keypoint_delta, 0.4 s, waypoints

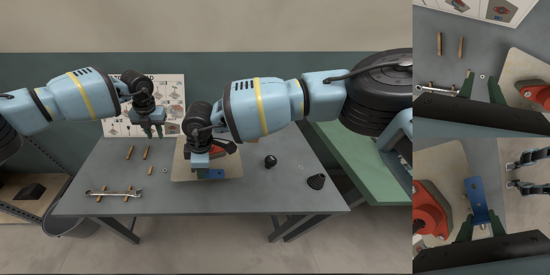R -18 439 277, -1 100 -1, 2 -1 -100, 34. L -196 422 422, 1 100 1, 100 -1 -2, 31. Base. Head 0 46. Camera 1335, 0 72 70, 100 0 0

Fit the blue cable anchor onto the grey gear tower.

R496501507501499490501499511 L500500500 B501500500
